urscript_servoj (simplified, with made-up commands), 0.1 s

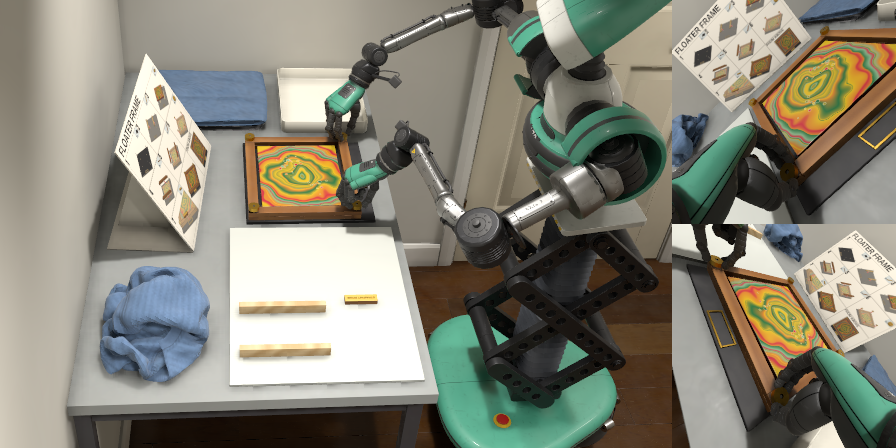R joints 78 85 -91 101 102 -37 -28, 480 -379 48, -1 0 -100, 83 56 -1, 18, tips 14 29 124, 24 61 125, 7 63 125, -10 40 64, -21 39 58. L joints 67 14 -81 98 26 -82 71, 485 -87 49, 1 0 -100, -98 18 -1, 18, tips 16 -30 124, 24 -62 126, 6 -63 125, -10 -41 64, -21 -39 58. Torso joints 235. Base. Camera 821 1509 1300, -14 -76 -63, -99 12 7
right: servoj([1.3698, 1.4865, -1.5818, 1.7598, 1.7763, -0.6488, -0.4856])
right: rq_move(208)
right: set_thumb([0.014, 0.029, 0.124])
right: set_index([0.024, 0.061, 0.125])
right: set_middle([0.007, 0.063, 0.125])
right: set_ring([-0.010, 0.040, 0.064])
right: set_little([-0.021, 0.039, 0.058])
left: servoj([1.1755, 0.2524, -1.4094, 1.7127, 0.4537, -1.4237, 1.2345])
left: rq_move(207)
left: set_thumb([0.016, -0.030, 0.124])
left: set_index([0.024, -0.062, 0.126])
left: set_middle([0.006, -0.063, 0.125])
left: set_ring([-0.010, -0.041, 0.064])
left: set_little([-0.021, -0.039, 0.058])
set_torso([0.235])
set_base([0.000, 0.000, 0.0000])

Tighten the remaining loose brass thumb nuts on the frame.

right: servoj([1.3637, 1.5262, -1.5926, 1.8862, 1.3432, -0.5948, 0.1499])
right: rq_move(247)
right: set_thumb([0.016, 0.043, 0.120])
right: set_index([0.022, 0.055, 0.123])
right: set_middle([0.006, 0.055, 0.123])
right: set_ring([-0.010, 0.040, 0.061])
right: set_little([-0.020, 0.039, 0.056])
left: servoj([1.2005, 0.3379, -1.4162, 1.7423, 0.5805, -1.2171, 0.9554])
left: rq_move(247)
left: set_thumb([0.016, -0.042, 0.120])
left: set_index([0.023, -0.053, 0.124])
left: set_middle([0.006, -0.056, 0.123])
left: set_ring([-0.010, -0.041, 0.061])
left: set_little([-0.020, -0.039, 0.056])
set_base([0.000, 0.000, -0.0001])
